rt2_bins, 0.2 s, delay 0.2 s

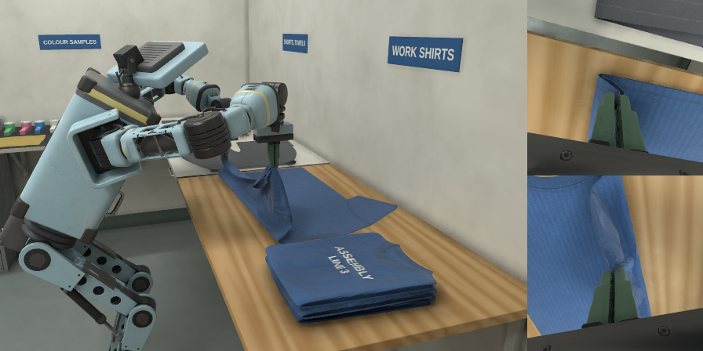R 535 -287 199, 2 1 -100, -100 -2 -2, 2. L 493 238 83, 0 -1 -100, 100 2 0, 4. Base. Camera 119 -1558 588, 28 91 -30, 96 -29 -1

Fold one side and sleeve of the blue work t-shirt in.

0 113 128 121 128 128 128 244 120 128 124 128 128 128 255 128 128 128
